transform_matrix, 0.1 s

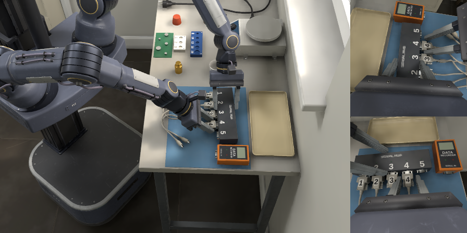R 561 168 25, 50 40 -76, 63 -77 1, 38. L 564 258 39, 36 -45 -82, -77 -63 1, 60. Base. Camera 1016 -515 1189, -39 44 -81, 78 63 -3
right matrix: 0.588 0.633 0.505 0.561 0.486 -0.774 0.405 0.168 0.647 0.007 -0.762 0.025; gripper: 0.038
left matrix: 0.521 -0.775 0.358 0.564 -0.633 -0.632 -0.447 0.258 0.573 0.006 -0.820 0.039; gripper: 0.060
base: 0.000 0.000 0.000

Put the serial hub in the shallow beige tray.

right matrix: 0.593 0.633 0.498 0.558 0.489 -0.774 0.401 0.166 0.640 0.005 -0.769 0.047; gripper: 0.045
left matrix: 0.524 -0.770 0.365 0.566 -0.631 -0.639 -0.440 0.258 0.572 0.000 -0.820 0.037; gripper: 0.052
